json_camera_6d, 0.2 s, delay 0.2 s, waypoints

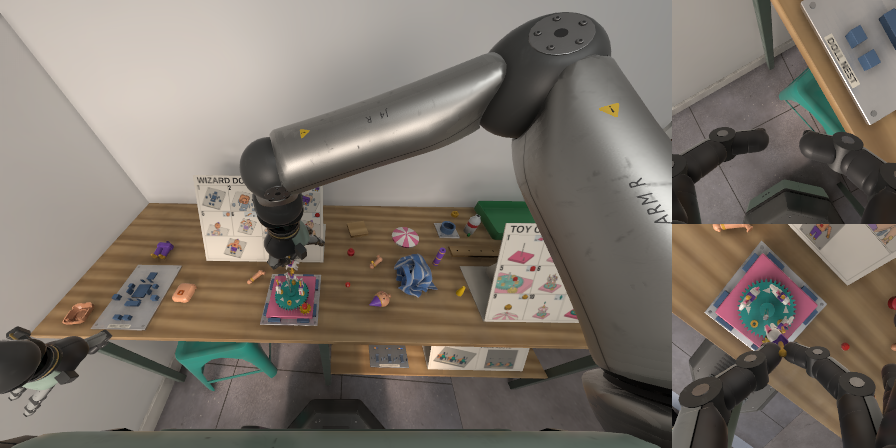R -112 82 547, -10 51 86, 71 -57 42, 0, tips 0 -11 145, 23 84 142, 0 7 147, -23 84 142. L -596 317 533, -37 43 83, 58 -59 56, 20, tips 0 20 129, 23 -103 129, 0 -18 130, -23 -103 129. Base. Head 0 46. Camera 677, 0 -69 -72
{"right": {"position": [-0.112, 0.082, 0.547], "rotation": [-0.701, -0.646, 0.302, 0.706, -0.570, 0.420], "gripper": 0.000, "thumb": [0.000, -0.011, 0.145], "index": [0.023, 0.084, 0.142], "middle": [0.000, 0.007, 0.147], "ring": [-0.023, 0.084, 0.142]}, "left": {"position": [-0.596, 0.317, 0.533], "rotation": [-0.729, -0.684, 0.034, 0.579, -0.590, 0.563], "gripper": 0.020, "thumb": [0.000, 0.020, 0.129], "index": [0.023, -0.103, 0.129], "middle": [0.000, -0.018, 0.130], "ring": [-0.023, -0.103, 0.129]}, "base": [0.000, 0.000, 0.000], "head": [0.000, 0.802]}

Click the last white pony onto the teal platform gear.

{"right": {"position": [-0.135, 0.151, 0.583], "rotation": [-0.704, -0.645, 0.298, 0.703, -0.570, 0.426], "gripper": 0.000, "thumb": [0.000, -0.006, 0.143], "index": [0.023, 0.084, 0.142], "middle": [0.000, -0.001, 0.143], "ring": [-0.023, 0.084, 0.142]}, "left": {"position": [-0.596, 0.317, 0.533], "rotation": [-0.729, -0.684, 0.034, 0.579, -0.590, 0.563], "gripper": 0.021, "thumb": [0.000, 0.021, 0.129], "index": [0.023, -0.102, 0.130], "middle": [0.000, -0.018, 0.130], "ring": [-0.023, -0.103, 0.128]}, "base": [0.000, 0.000, 0.001], "head": [-0.004, 0.801]}
